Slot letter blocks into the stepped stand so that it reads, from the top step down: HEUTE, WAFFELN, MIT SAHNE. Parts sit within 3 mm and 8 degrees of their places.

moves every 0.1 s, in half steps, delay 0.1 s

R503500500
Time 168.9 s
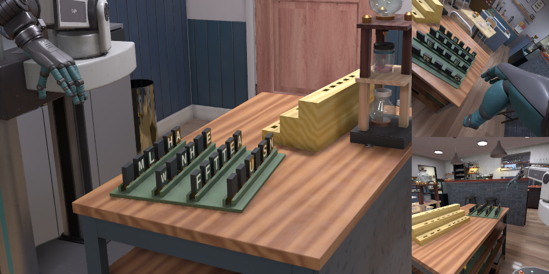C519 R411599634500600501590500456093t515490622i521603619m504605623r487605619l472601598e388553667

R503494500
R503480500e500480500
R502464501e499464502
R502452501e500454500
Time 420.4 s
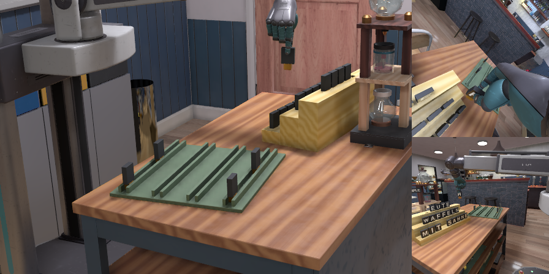C519 R557595717500600501483501402000t515539621i516561622m507533570r492529564l483531556e534547751

R613500576500422497500
R613500576500422497500
R613500576500422497500
R609502574500426497500
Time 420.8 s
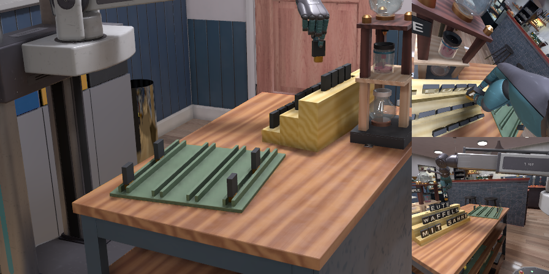C519 R581595734499600500538501408000t515539621i516561622m507533570r492529564l483531556e543547762

R603504569501430496500
R590516560501438496500
R572534548501450496500
R547554530502466497500
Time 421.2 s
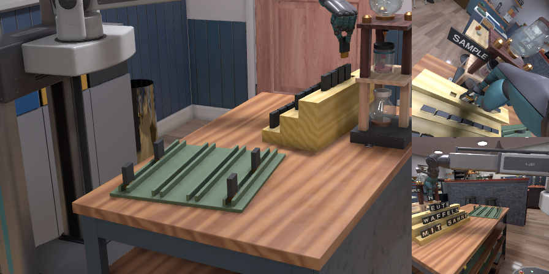C519 R600599748500600500574500433000t515539621i516561622m507533570r492529564l483531556e552550766

R526566516502482497500
R511556505501492498500
R504536501
R501516498
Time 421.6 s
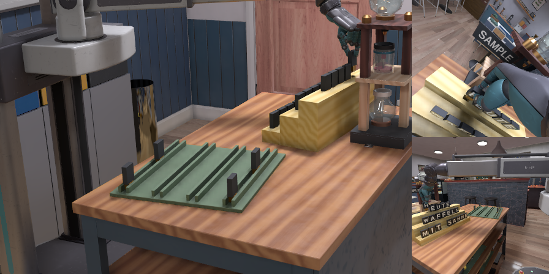C519 R604610750500600500580500440000t515539621i516561622m507533570r492529564l483531556e554559766

hold
hold
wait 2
R498500496
hold
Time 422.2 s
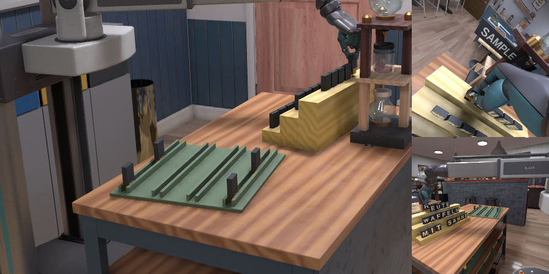C519 R603611750501600500580500440000t515539621i516561622m507533570r492529564l483531556e553560766

hold
R500498497
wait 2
R500500497
R498502499
R499504502
